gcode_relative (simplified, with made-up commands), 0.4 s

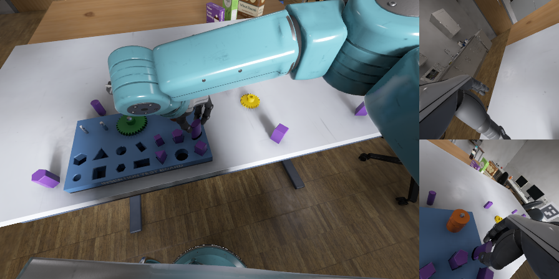R 459 57 81, 0 0 -100, 83 -56 0, 22, tips 14 28 124, 21 64 125, 3 67 125. L 373 516 221, 0 0 -100, -44 -90 0, 96, tips 15 12 123, 21 -106 124, 4 -106 125. Camera 183 3 426, 55 3 -83, 5 -100 0

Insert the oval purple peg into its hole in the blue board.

T1 G91 G1 X1.5 Y-0.1 Z-4.1 A-1.3 B-0.1 C0.8 S7.1
